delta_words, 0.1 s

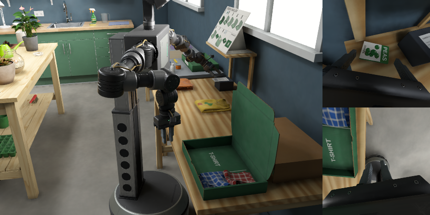R 12 686 1182, 0 100 0, -88 0 -48, 24. L 445 788 2399, 72 62 -32, -40 0 -91, 110. Base. Camera 1658, -1 41 91, 100 2 0

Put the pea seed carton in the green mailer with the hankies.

R right 0 L right 2 down 2 near 1 B500500500
